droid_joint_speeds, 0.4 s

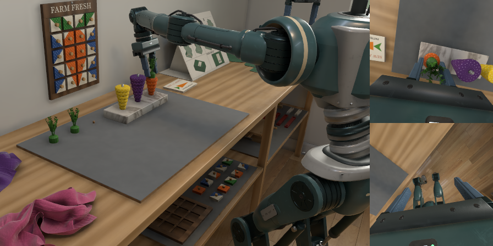R joints 129 35 -99 101 -56 98 -115, 396 -131 1143, 0 0 -100, 0 -100 0, 110. L joints 92 33 -99 31 -74 100 -147, 575 382 930, -21 -16 -96, -58 82 -1, 39. Torso joints 360. Base. Camera -727 862 1366, 82 -40 -42, -41 -91 6

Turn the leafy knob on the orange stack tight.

[-0.01, 0.01, -0.01, 0.01, -0.01, -0.01, 0.00, 0.00, 0.06, 0.61, -0.01, 0.95, 0.17, -0.64, 2.46, 0.65, 0.005, 0.000, 0.000, 0.000]
